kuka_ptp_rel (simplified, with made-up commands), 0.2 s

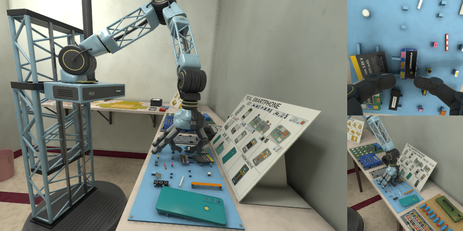R joints -26 52 -45 114 60 41 105, 645 -93 33, 0 1 -100, -96 -28 0, 30, tips 0 -28 158, 30 122 160, 0 25 160, -30 125 156. Torso joints 531. Camera 740 -684 314, -25 94 -22, 96 27 6

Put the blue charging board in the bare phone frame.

PTP_REL {A1 0.45, A2 0.55, A3 1.18, A4 0.71, A5 1.40, A6 -1.83, A7 -1.18}
GRIP(29.6)
